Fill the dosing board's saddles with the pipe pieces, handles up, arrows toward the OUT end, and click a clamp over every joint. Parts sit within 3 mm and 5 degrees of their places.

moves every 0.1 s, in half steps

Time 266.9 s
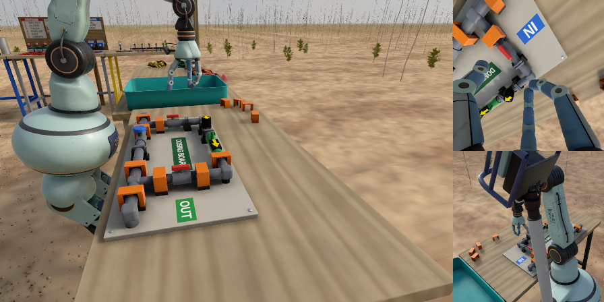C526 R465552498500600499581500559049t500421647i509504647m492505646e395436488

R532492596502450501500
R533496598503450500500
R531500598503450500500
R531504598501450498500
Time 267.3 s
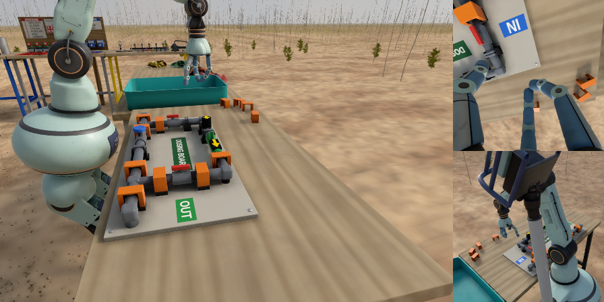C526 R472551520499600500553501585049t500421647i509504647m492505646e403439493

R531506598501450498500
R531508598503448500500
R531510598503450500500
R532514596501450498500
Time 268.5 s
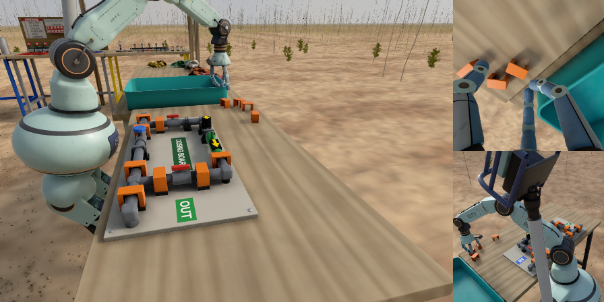C526 R490571579499600500452500588049t500421647i509504647m492505646e430469526

R509556523501488498500
R504542508
R502526501
R500514497
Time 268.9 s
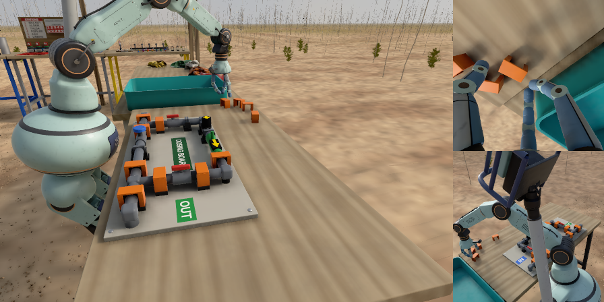C526 R491579581500600500449500586049t500421647i509504647m492505646e433476530

R500506497
hold
hold
R500510500
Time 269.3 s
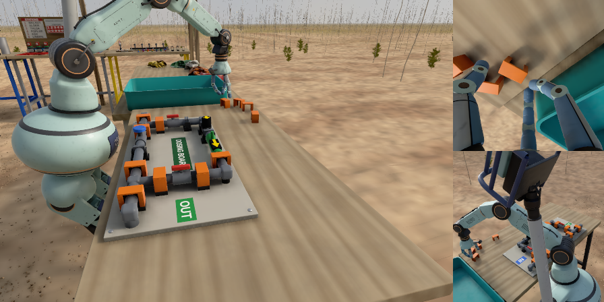C526 R491579580500600500449500586049t500421647i509504647m492505646e433476529

R500520500500502500500
R501530498
R501534498
R503530497
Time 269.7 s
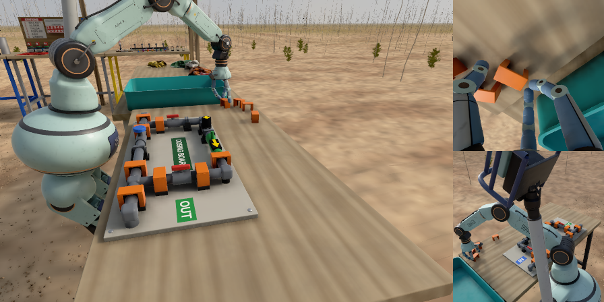C526 R491586580500600500450500587049t500421647i509504647m492505646e434478530

R505522494
R502512494
hold
hold
hold
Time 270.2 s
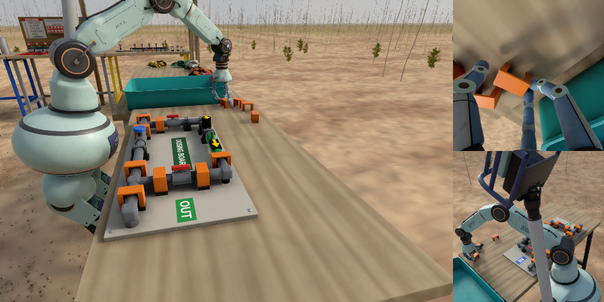C526 R492588579500600500450500587049t500421647i509504647m492505646e435480530

Rt500509500i495498499m504497500
Rt500516500i495498500
Rt500515500m504497500
Rt500513499
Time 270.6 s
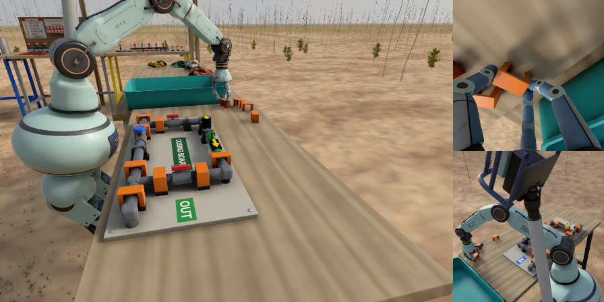C526 R492588579500600500450500587036t500437647i507503648m493503648e435480531

R500496500t500511500i497499499
R500490500t500512500i489494494m511495494
R500474497t500527498i472484477m528484477
R496454489500502500500t500542491i460476455m540477456
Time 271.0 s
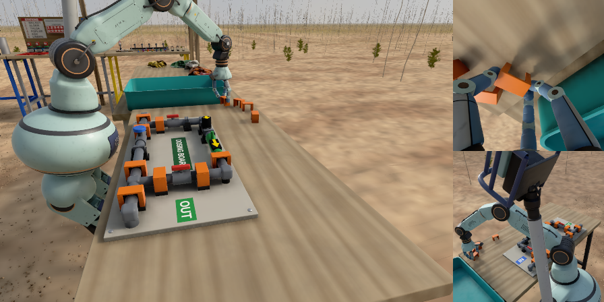C526 R492585579500600500450500587032t500442647i505504648m494504648e435478530

R487434469499504502500t500547487i458475448m542476449
R478422445499506502500t500548487i458475449m542476449
R470426423500508500500t500547487
R463436404500508500500
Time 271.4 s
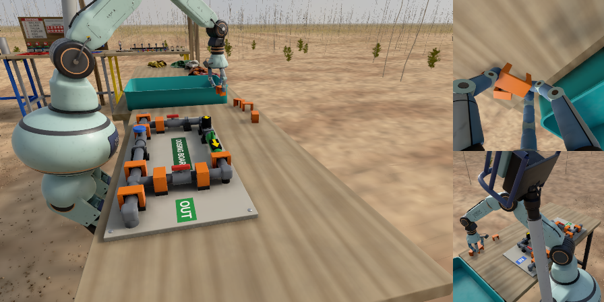C526 R487569566500600501455499589029t500444646i505504647m496504647e428464521

R457450392499510502500
R455462388499512502500
R454472386499512502500
R454480384499512502500
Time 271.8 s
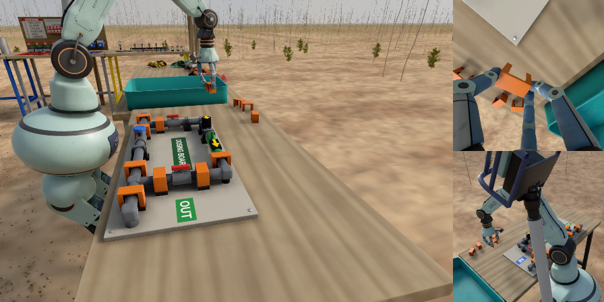C526 R477561541500600501462499593029t500444646i505504647m496504647e417449506

R453488381499512502500
R455494382499510502500
R455502382499510502500
R455510385497512500500
